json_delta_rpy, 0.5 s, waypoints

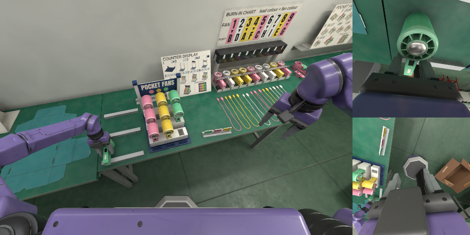R 358 -330 373, 0 0 -100, -71 -71 0, 64. L 399 385 46, -33 -9 -94, 26 -97 0, 46. Base. Head 0 54. Camera 123 0 762, 58 0 -81, 0 -100 0

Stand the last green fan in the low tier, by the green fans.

{"right": {"position": {"x": -0.2, "y": -0.2, "z": 0.0}}, "left": {"position": {"x": 0.1, "y": 0.1, "z": -7.9}, "rotation": {"roll": 0.1, "pitch": -0.2, "yaw": 0.1}}, "base": {"forward": -0.1, "left": 0.0, "turn_left": 0.0}}
